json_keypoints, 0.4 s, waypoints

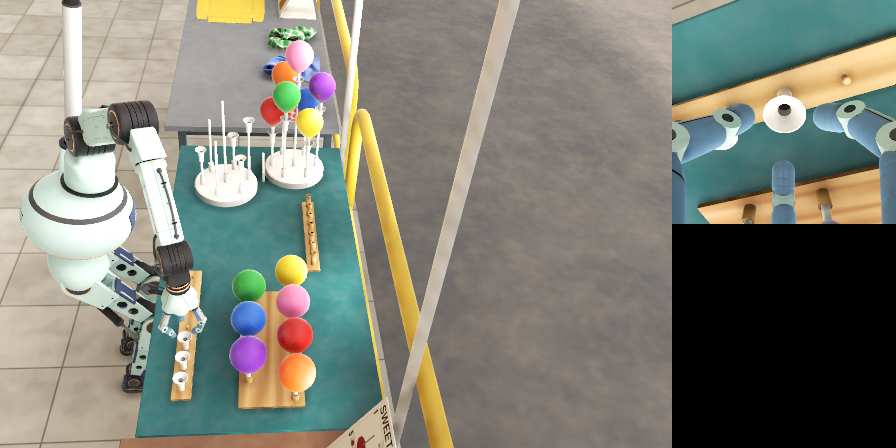R 162 -551 95, 0 0 -100, 85 53 0, 48, tips 0 -32 147, 28 16 146, -28 16 147. Base. Camera 143 -1703 1435, 26 72 -65, 96 -27 8
{"arm": {"points": [161.4, -550.5, 215.3, 133.2, -568.6, 95.2, 190.6, -532.7, 95.4], "thumb": [0.0, -31.6, 147.1], "index": [27.7, 15.7, 146.4], "middle": [-28.1, 15.7, 146.6]}, "base": [0.0, 0.0, 0.000]}

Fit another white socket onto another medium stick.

{"arm": {"points": [163.0, -550.3, 170.9, 137.2, -566.9, 50.8, 189.7, -534.1, 51.0], "thumb": [0.0, -25.6, 146.1], "index": [23.7, 13.7, 146.4], "middle": [-24.1, 13.7, 146.5]}}
